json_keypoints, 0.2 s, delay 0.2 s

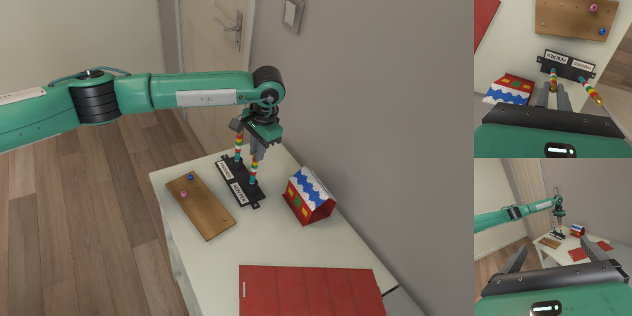R 447 -106 382, 45 88 -16, 89 -45 4, 110. L 776 416 161, 0 -1 -100, -35 94 -1, 16. Base. Camera 557 -127 737, 20 67 -72, 97 -22 7
{"right": {"points": [393.5, -211.0, 401.7, 389.3, -76.5, 379.1, 505.4, -134.8, 384.6]}, "left": {"points": [776.1, 417.2, 281.3, 769.4, 432.8, 161.1, 782.0, 398.8, 161.5]}, "base": [0.0, 0.0, 0.000]}

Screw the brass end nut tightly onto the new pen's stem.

{"right": {"points": [393.2, -210.8, 401.7, 389.1, -76.3, 379.3, 505.1, -134.6, 384.8]}, "left": {"points": [776.5, 418.0, 281.1, 766.5, 436.6, 160.9, 785.2, 396.0, 161.4]}, "base": [-0.1, -0.1, 0.000]}
